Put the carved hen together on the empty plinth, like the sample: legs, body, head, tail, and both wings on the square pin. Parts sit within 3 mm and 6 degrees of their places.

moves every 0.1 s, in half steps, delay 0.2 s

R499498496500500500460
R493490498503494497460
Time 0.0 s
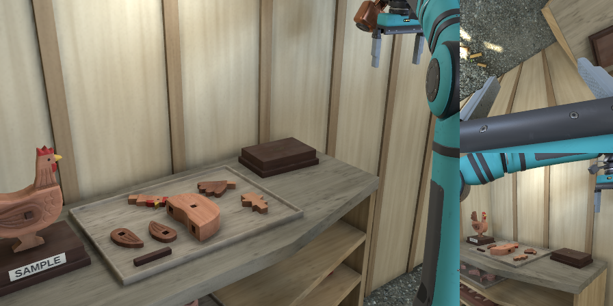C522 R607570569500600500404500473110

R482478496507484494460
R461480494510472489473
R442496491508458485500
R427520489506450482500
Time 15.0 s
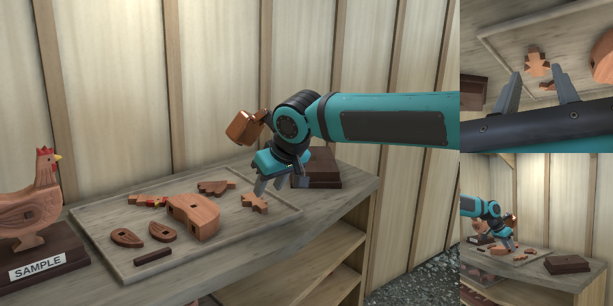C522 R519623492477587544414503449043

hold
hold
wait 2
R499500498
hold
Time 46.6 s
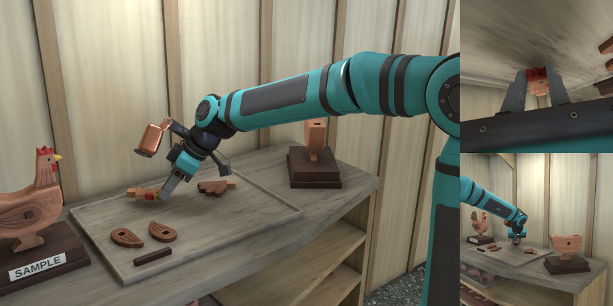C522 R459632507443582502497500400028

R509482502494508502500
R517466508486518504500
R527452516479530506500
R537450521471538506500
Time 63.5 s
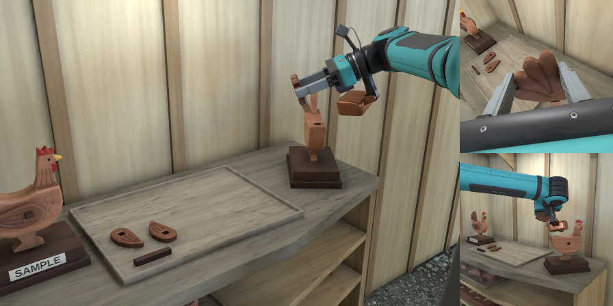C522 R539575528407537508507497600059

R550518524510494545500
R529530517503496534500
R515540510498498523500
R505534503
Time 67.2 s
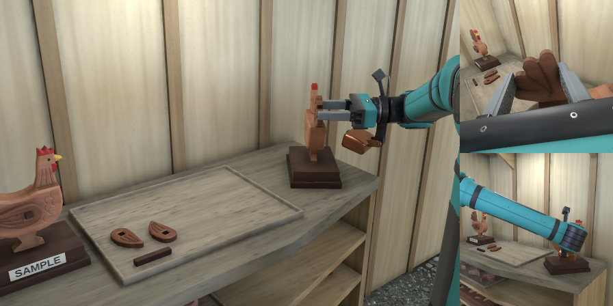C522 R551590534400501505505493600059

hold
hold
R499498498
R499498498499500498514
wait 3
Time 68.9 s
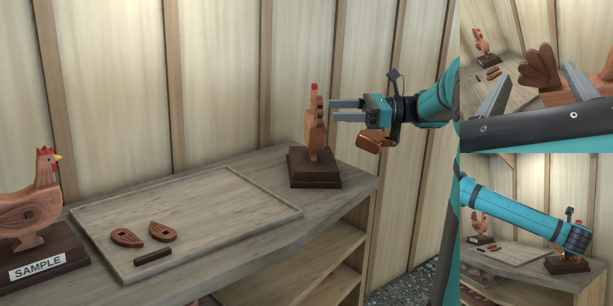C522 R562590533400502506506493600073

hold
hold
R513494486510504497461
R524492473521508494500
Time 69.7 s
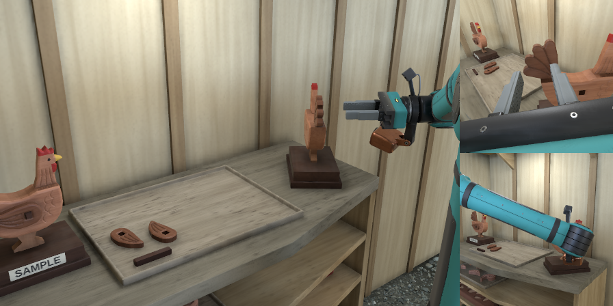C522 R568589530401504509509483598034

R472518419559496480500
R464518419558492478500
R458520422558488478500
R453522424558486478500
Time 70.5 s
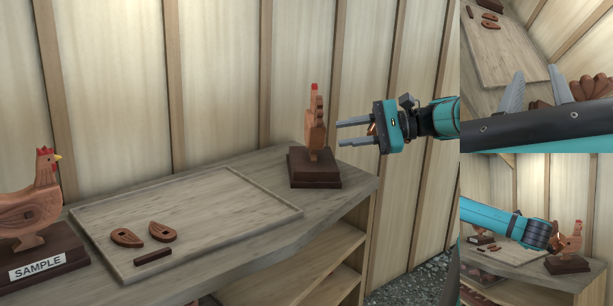C522 R558595504403520511491424564034

R439520436553468482500
R439518436554466484500
R436518440552464486500
R434518441551462488500
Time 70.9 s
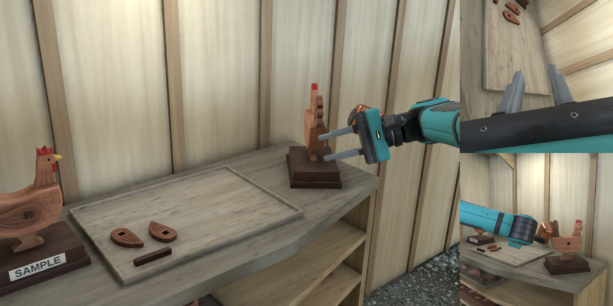C522 R547599492404529503473409533034

R434518445549458489500
R434518447547458489500
R435516449547456491500
R433516452545454492500
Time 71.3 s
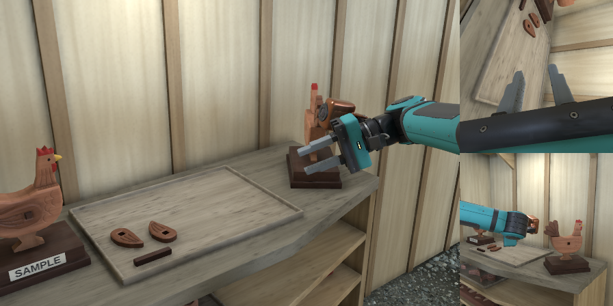C522 R535603483408538492462407496034

R432516454546452494500
R430516457544452494500
R429516459545452496500
R430516463543452497500
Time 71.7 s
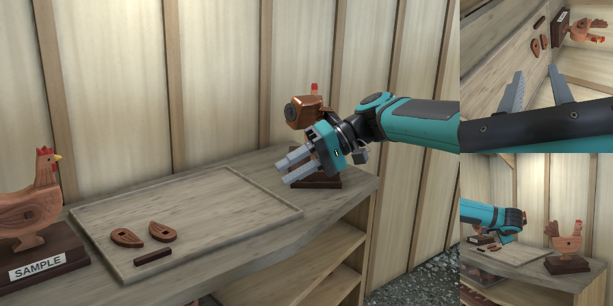C522 R523606474414547480463416461034

R429518465543450499500
R429518467543450499500
R426518472544450501500
R427520474542450501500
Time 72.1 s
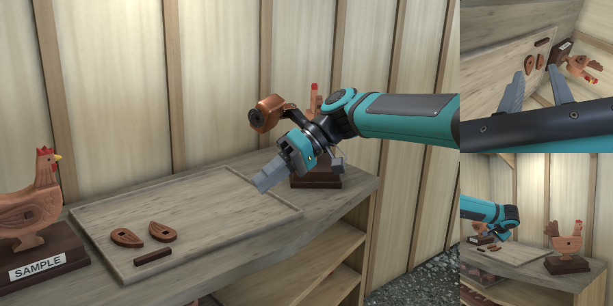C522 R511609468423557470477432431034

R425520477542450503500
R426522479542450503500
R425522483543450505500
R426522487543450505500
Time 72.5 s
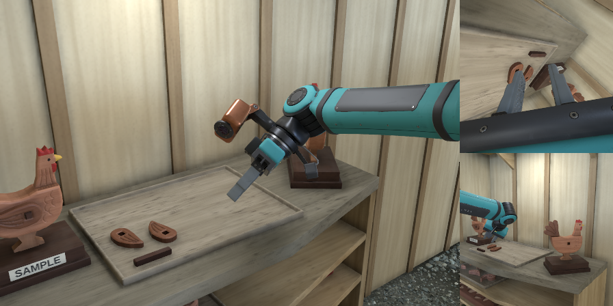C522 R498613463434566464501453412034

R427526489543452505500
R431526490543454505500
R440528493538458504500
R449528495534462503500
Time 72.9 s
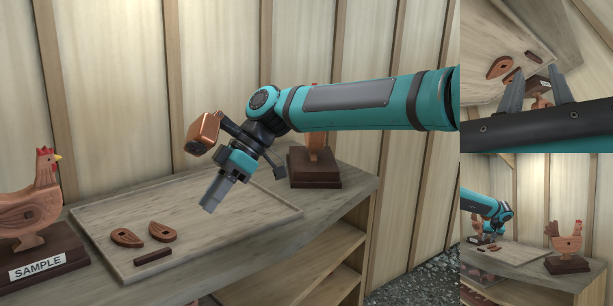C522 R485617461443574464530477407034

R460530496523468502500
R467530494516476500500
R482520494
R493508496
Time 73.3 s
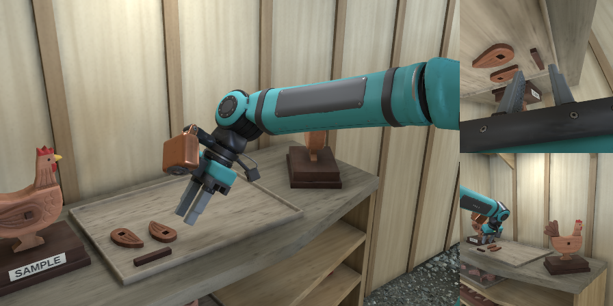C522 R475623460451581468552497414034

hold
hold
hold
hold
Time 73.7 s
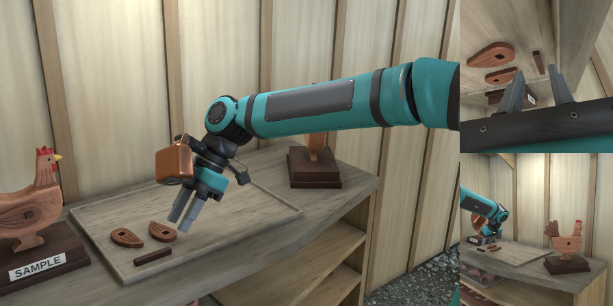C522 R473626460453582468556500417034

R502498499
R504498501
hold
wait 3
R497508495
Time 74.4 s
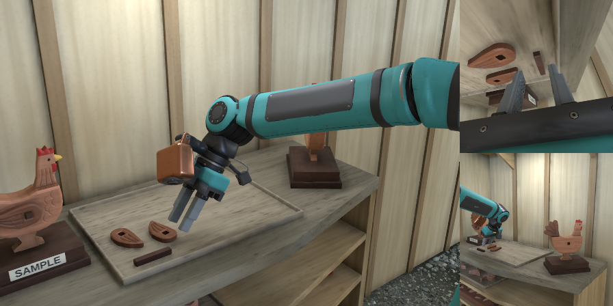C522 R473626460453582468556500417034

R491518490
R486532485501498502500
R483540482
R483540482
R485536483
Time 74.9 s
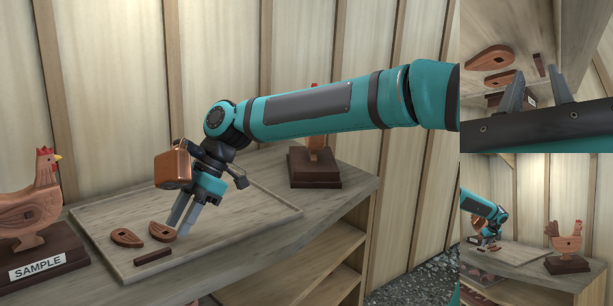C522 R472628459453582468556500417034

R488524487
R493518489
R496510493
R499506496
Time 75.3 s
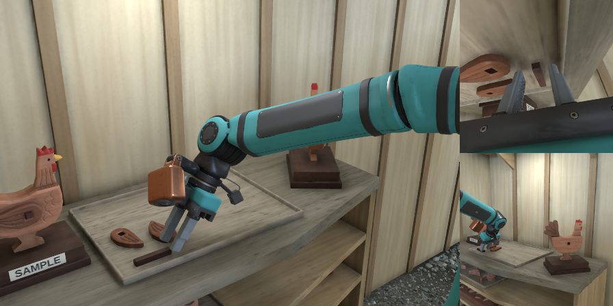C522 R469635456453582467557500418034

hold
hold
R501498498500500500466
hold
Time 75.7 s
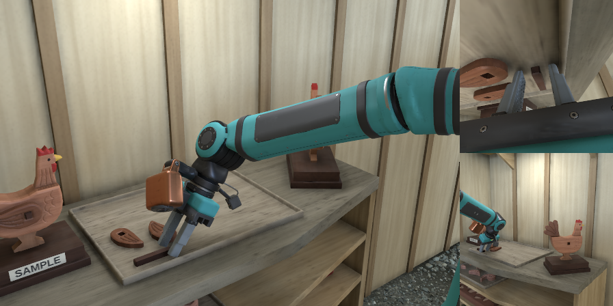C522 R468637456453582467557500418034

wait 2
R502498499
hold
R502494499
R502488499
R501480498
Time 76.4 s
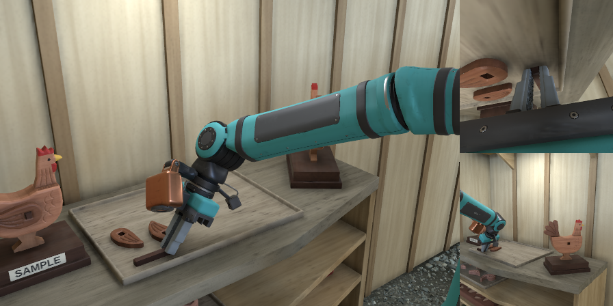C522 R468637456453582467557500418011

R501470498
R501464498
R502470499
hold
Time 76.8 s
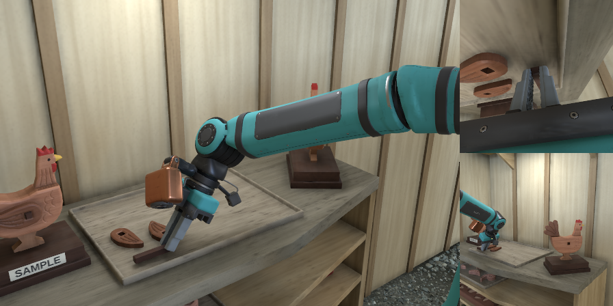C522 R468635456453582467557500418011

hold
hold
R520478505
R542458511
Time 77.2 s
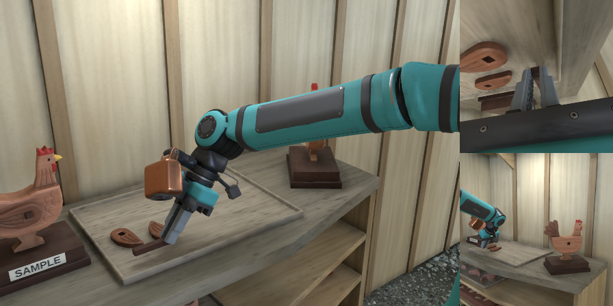C522 R468631456453582467557500418011

R574442521499504502500
R598444532499508502500
R613452542497512503500
R619458551496514501500
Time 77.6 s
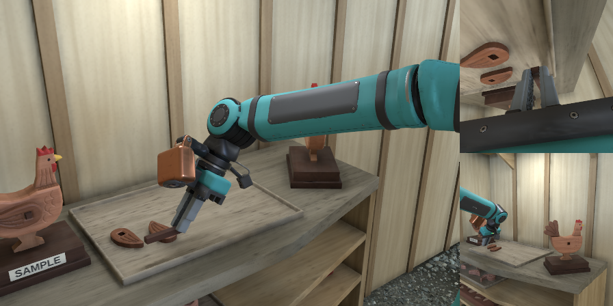C522 R476625458452581467556500417011

R621464557496514501500
R621468559496516501500
R620472563497516503500
R621476565497516503500
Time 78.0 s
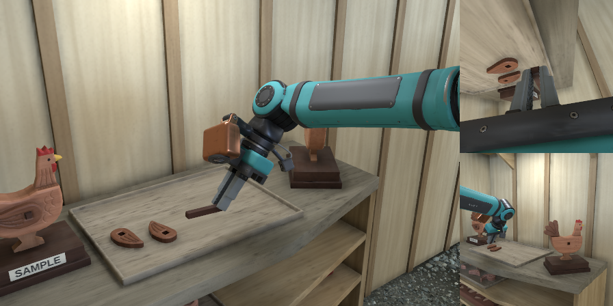C522 R496617467447579469549499413011

R618478570497516503500
R617480572496516501500
R615482575496516501500
R614484577496516499500
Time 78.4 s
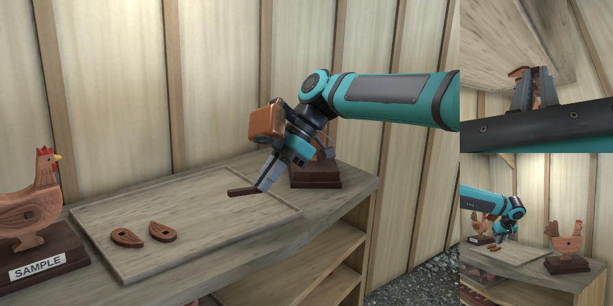C522 R517613478442577473541498409011

R613484581498518499500
R612486584498518499500
R612486586499518498500
R611488588499516498500
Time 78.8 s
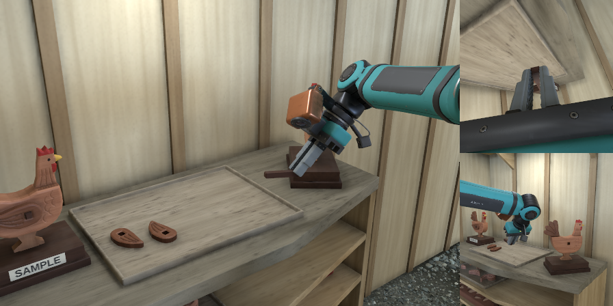C522 R536610491439575477531496405011

R608488593499516498500
R605490598499516498500
R602490601501518496500
R600492604501518496500
